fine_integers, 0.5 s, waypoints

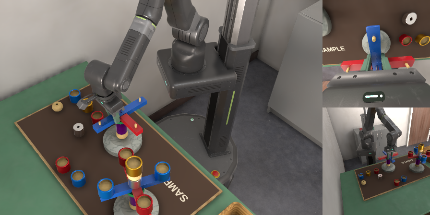R 434 302 176, -14 -7 -99, 44 -90 1, 27. Base. Camera 516 1183 1147, -19 -66 -73, -97 26 2
43371,30221,17562,30110,7029,-2341,2694,0,0,0

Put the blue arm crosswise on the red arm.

43333,30258,17572,30102,7023,-2359,3994,-12,4,-1
